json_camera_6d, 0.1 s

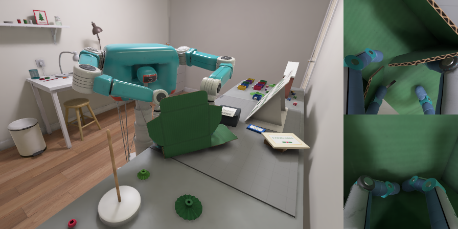R -45 139 752, 4 99 14, -53 13 -84, 9, tips 0 -11 115, 12 0 119, 0 11 119, -11 0 118. L 138 84 776, -11 93 35, -21 -36 91, 68, tips 0 40 123, 42 0 123, 0 -41 123, -42 0 123. Base. Camera 464, 2 -90 -43
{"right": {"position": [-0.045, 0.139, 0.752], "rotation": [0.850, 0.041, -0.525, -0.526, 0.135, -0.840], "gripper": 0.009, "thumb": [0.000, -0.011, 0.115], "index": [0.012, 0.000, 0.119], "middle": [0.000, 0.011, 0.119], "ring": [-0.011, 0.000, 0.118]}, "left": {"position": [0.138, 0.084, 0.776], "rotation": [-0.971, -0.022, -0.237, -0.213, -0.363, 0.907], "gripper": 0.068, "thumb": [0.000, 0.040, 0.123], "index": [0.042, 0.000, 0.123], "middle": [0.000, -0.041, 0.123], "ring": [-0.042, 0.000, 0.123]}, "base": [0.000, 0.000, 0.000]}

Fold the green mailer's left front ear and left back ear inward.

{"right": {"position": [-0.046, 0.145, 0.755], "rotation": [0.851, 0.028, -0.525, -0.524, 0.120, -0.843], "gripper": 0.000, "thumb": [0.000, 0.004, 0.106], "index": [-0.019, 0.000, 0.092], "middle": [0.000, -0.019, 0.091], "ring": [0.018, 0.000, 0.093]}, "left": {"position": [0.110, 0.089, 0.772], "rotation": [-0.960, -0.099, -0.261, -0.210, -0.361, 0.909], "gripper": 0.069, "thumb": [0.000, 0.041, 0.123], "index": [0.042, 0.000, 0.123], "middle": [0.000, -0.042, 0.123], "ring": [-0.042, 0.000, 0.123]}, "base": [0.000, 0.000, 0.000]}
